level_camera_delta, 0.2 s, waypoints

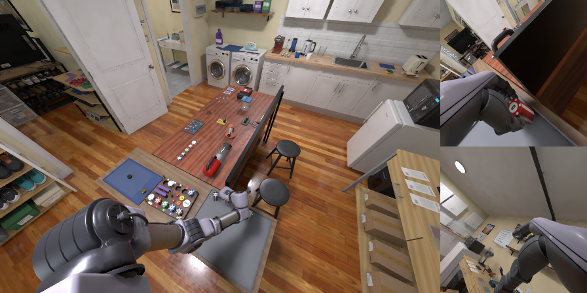R 263 570 -213, 76 47 45, 41 -88 24, 96, tips 15 -12 123, 26 105 124, 5 106 125, -16 106 122, -40 102 103. L 49 934 392, 0 100 0, 65 0 -76, 34, tips 15 -21 124, 23 -71 125, 5 -70 126, -11 -40 66, -27 -38 59. Base. Head 59 48. Camera 998, 0 74 67, 100 0 0

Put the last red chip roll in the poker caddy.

R500500500t500500500i500500500r500500500 L500500500500500500484t501487497i500506498m500506497r500500497l500500497 B500500500 E499500
